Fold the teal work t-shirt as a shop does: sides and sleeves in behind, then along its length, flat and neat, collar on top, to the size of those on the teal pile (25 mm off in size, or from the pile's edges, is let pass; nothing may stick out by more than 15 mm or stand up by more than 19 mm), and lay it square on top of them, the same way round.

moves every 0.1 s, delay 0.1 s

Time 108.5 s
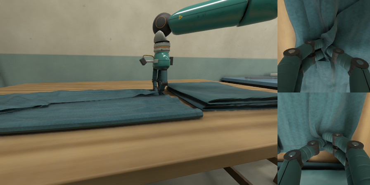C515 R520521341500600500482500598000t500494646i512506647m488506647e584462302 L408520291500600500482500598001t500512646i512494647m488495647e365441234 E500515

R500489504 L499483504
R499489506 L499482506
R499490507 L499483506
R499492507 L499486506
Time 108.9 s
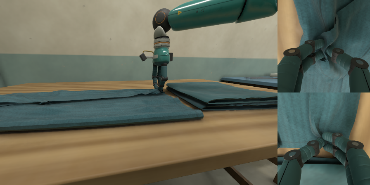C515 R520517343500600500482500598000t500494646i512505647m488506647e583460302 L408513292500600500481500598000t500512646i512494647m488495647e365440233 E500515

R499494506 L499488505
R499497504 L500493503
L500498501
R500500500
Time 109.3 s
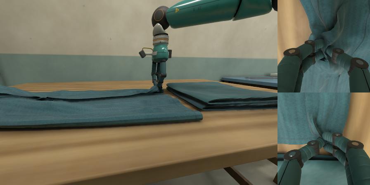C515 R520514345500600500482500598000t500494646i512505647m488506647e581459302 L408508294500600500481500598000t500512646i512494647m488495647e365441234 E500515

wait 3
E504500
E522500
E552500
E584500
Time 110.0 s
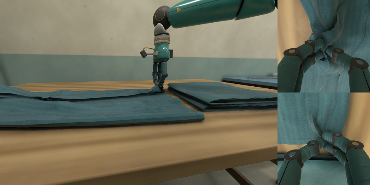C515 R522514345500600500484500599000t500494646i512505647m488506647e583459301 L409508297500600500484500599000t500512646i512494647m488495647e365441237 E501515

E603500
E605500
E586500
E554500
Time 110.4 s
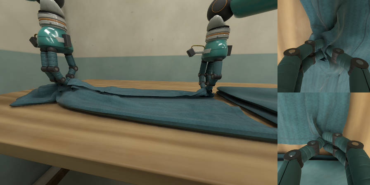C515 R568514327500600500523500597000t500494646i512505647m488506647e606459263 L445509325500600500522500597000t500512646i512494647m488495647e381441287 E524515

hold
hold
hold
hold
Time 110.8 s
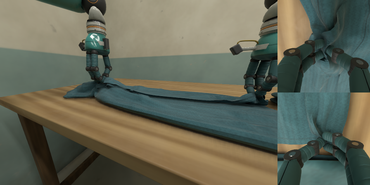C515 R586514312500600500540500591000t500494646i512505647m488506647e612459242 L465509334500600500540500592000t500512646i512494647m488495647e395441308 E534515

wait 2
L499503498
L498507496
L498509495
L497510494
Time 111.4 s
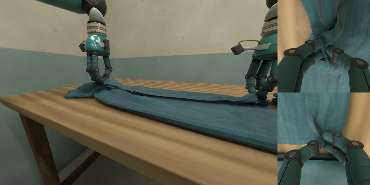C515 R586514312500600500541500591000t500494646i512505647m488506647e612459242 L465510333500600500540500591000t500512646i512494647m488495647e395440308 E534515

L497512494
L497513495
L498512496
L499511497
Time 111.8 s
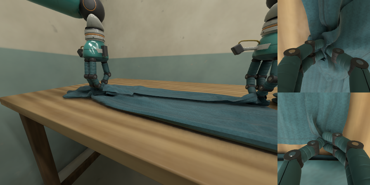C515 R586514312500600500541500591000t500494646i512505647m488506647e612459242 L464514331500600500540500592000t500512646i512494647m488495647e395440307 E534515

L499510498
L500508498
L500505499
hold
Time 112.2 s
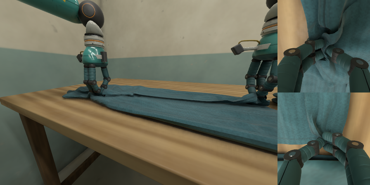C515 R586514312500600500541500591000t500494646i512505647m488506647e612459242 L463519330500600500540500592000t500512646i512494647m488495647e395440307 E534515

hold
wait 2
L499501500499500500500t500488494i500508496m500507496
L499501499t500500498i500496499m500495499
Lt500512499i500483500m500482500
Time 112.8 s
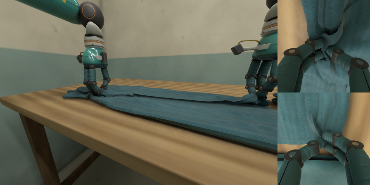C515 R586514312500600500541500591000t500494646i512505647m488506647e612459242 L463520329500600500540500592000t500512646i512494647m488495646e395440307 E534515

Lt500516500i500480500m500480501
L500501499t500517501i500479500m500478501
Lt500509500i500483499m500483500
L499500499t500503500i500488499m500487499
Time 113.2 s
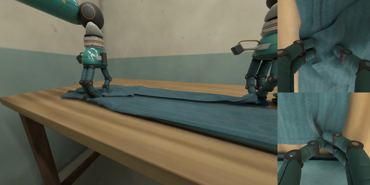C515 R586514312500600500541500591000t500494646i512505647m488506647e612459242 L463520329500600499540501592036t500528645i512474646m488475646e395440307 E534515

L499500499i500497500m500491499
Lt500497499i500503500m500501500
L500501499t500493499i500508500m500509500
Lt500488497i500511499m500514499
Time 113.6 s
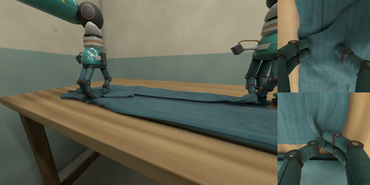C515 R586514312500600500541500591000t500494646i512505647m488506647e612459242 L463520329500600499540501592042t500528645i512469646m488468646e395440307 E534515

L499500499t500489497i500510498m500512498
L500496500t500493498i500507499m500508499
L500493500t500498500i500503500m500504500
L500489500t500501502i500500501m500501501
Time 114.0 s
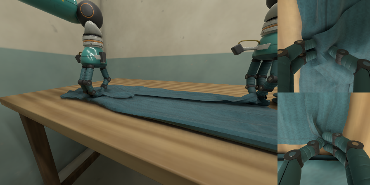C515 R586514312500600500541500591000t500494646i512505647m488506647e612459242 L463519328500600499540501591019t500517642i512480644m488480644e395439307 E534515

L500487500t500503502
L500487501t500510503i500494502m500493502
L500488500t500511501i500493501m500491501
L500489500t500508501
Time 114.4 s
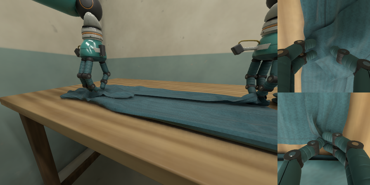C515 R586514312500600500541500591000t500494646i512505647m488506647e612459242 L463514328500600499540500592028t500523645i512477646m488478646e394438305 E534515

L500491500t500504500
L500495500
hold
hold
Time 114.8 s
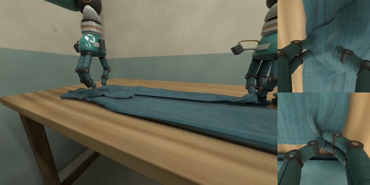C515 R586514312500600500541500591000t500494646i512505647m488506647e612459242 L463511328500600499540501591039t500529645i512473646m488472646e394437304 E534515

L494500498498500501500
L488499495497501502500
L485500494495501502500
L483501493494500502500
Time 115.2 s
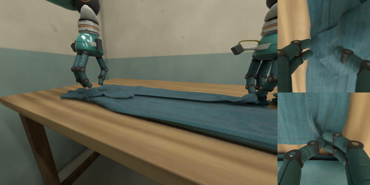C515 R586514312500600500541500591000t500494646i512505647m488506647e612459242 L459510327498600496541504591039t500529645i512473646m488472646e393435302 E534515

L482502493494500503500
L482502493494500503500e497497493
L485504494494500503500
L486506495494500503500
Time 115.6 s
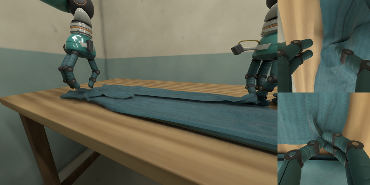C515 R586514312500600500541500591000t500494646i512505647m488506647e612459242 L452511324494599487541514590039t500529645i512472646m488472646e392432298 E534515

L488508496494500503500
L491509496495500502500
L494509497497500501500
L496509499498500501500
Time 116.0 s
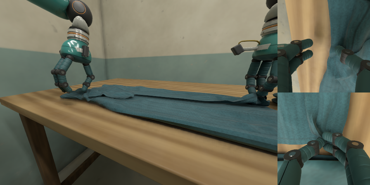C515 R586514312500600500541500591000t500494646i512505647m488506647e612459242 L447515321491597479540523589039t500529645i512472646m488472646e392432298 E534515

L498509499498500501500
L499507500498500501500
L500504500
hold
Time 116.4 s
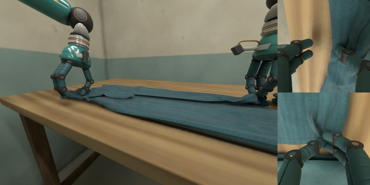C515 R586514312500600500541500591000t500494646i512505647m488506647e612459242 L446518321490597476540526588039t500529645i512472646m488472646e392434300 E534515

hold
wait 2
L499501500
L499502500
L500502499
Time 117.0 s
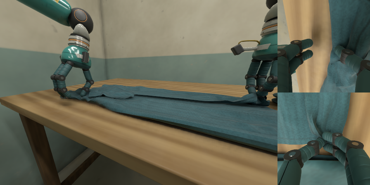C515 R586514312500600500541500591000t500494646i512505647m488506647e612459242 L446519321490597476540526588039t500529645i512472646m488472646e392434300 E534515

L500502499
L500502500
L500502500
L500502499
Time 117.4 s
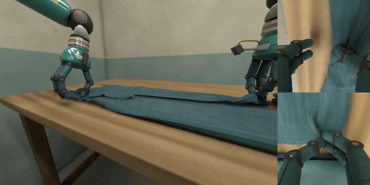C515 R586514312500600500541500591000t500494646i512505647m488506647e612459242 L446519321490597476540526588039t500529645i512472646m488472646e393434300 E534515

L500502499
hold
hold
L500502499t500501501
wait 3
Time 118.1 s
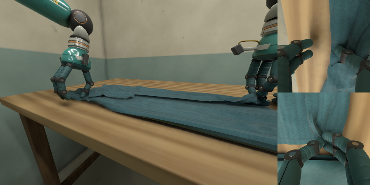C515 R586514312500600500541500591000t500494646i512505647m488506647e612459242 L446520321490597477540525588039t500528645i512472646m488472646e393434300 E534515

hold
L499502499
L498502497499500501500
L498501496t500502500
L498501496
L498501496
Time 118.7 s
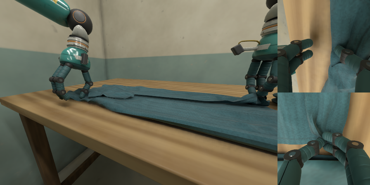C515 R586514312500600500541500591000t500494646i512505647m488506647e612459242 L446520320490597477539526588039t500529645i512472646m488472646e392433300 E534515

L497501495t500501501
L497501494
L497501494
L497501495
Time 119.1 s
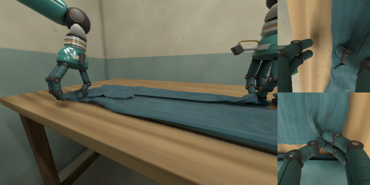C515 R586514312500600500541500591000t500494646i512505647m488506647e612459242 L445520318489597477539526588040t500530646i512472646m488472646e392432298 E534515

L497501495
L498501495
L498500495t500499500
L498501495
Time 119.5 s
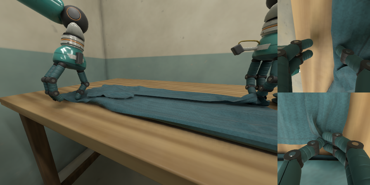C515 R586514312500600500541500591000t500494646i512505647m488506647e612459242 L444520316489597477539526588041t500530646i512472646m488472646e392431296 E534515

L498501496
L498500496
L498501497
L499501498t500499499
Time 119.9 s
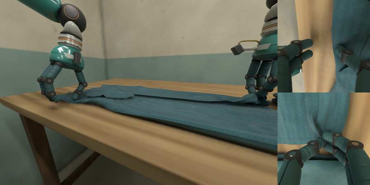C515 R586514312500600500541500591000t500494646i512505647m488506647e612459242 L443520314489597476539526588040t500530646i512472646m488472646e392430295 E534515

hold
hold
hold
hold
L500496500500499500500
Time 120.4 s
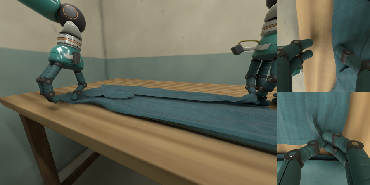C515 R586514312500600500541500591000t500494646i512505647m488506647e612459242 L443520314489597476539526588039t500529645i512472646m488472646e392429295 E534515

L500491501501499499500
L501487502502500499500
L503485503502500499500
L505484505503500499500
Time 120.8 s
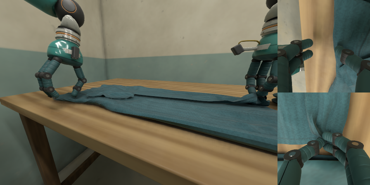C515 R586514312500600500541500591000t500494646i512505647m488506647e612459242 L443516314490597478539524589039t500529645i512472646m488472646e391428292 E534515

L506484506503500498500
L509485508503500498500
L511486510503500498500
L512487512504500498500
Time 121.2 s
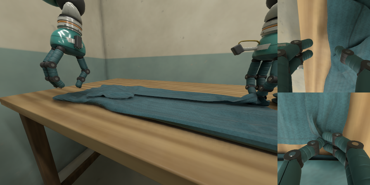C515 R586514312500600500541500591000t500494646i512505647m488506647e612459242 L447509318493598483540519590039t500529645i512472646m488472646e391427290 E534515

L513488513504500499500
L514490513504500499500
L515492514504500498500
L513494513503500498500
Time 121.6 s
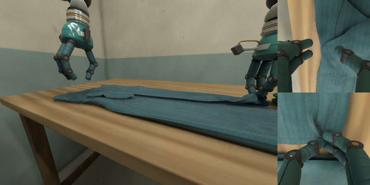C515 R586514312500600500541500591000t500494646i512505647m488506647e612459242 L452504323495599489540512591039t500529645i512472646m488472646e392429294 E534515

L511496511502500499500
L506497506502500499500
L502499502
L500500500500500500500
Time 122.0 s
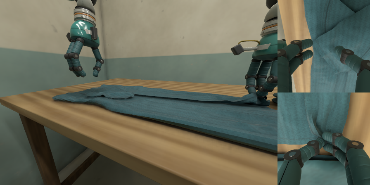C515 R586514312500600500541500591000t500494646i512505647m488506647e612459242 L456502327497600492540509591039t500529645i512472646m488472646e393432298 E534515

hold
hold
L505502493499500501500
L510504485498500502500
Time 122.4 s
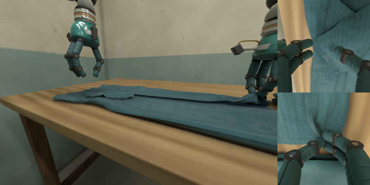C515 R586514312500600500541500591000t500494646i512505647m488506647e612459242 L456502327496600491540509591039t500529645i512472646m488472646e393432299 E534515

L513506481496500502500
L515507479495500502500
L516509478495500502500
L514511479496500502500
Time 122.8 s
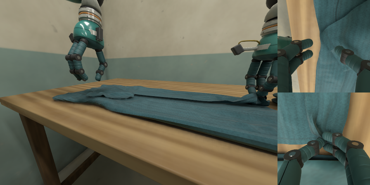C515 R586514312500600500541500591000t500494646i512505647m488506647e612459242 L462505318493599486540516590039t500529645i512472646m488472646e395437305 E534515

L513513481496500502500
L512514483496500501500
L510515486496500501500
L508515489497500501500
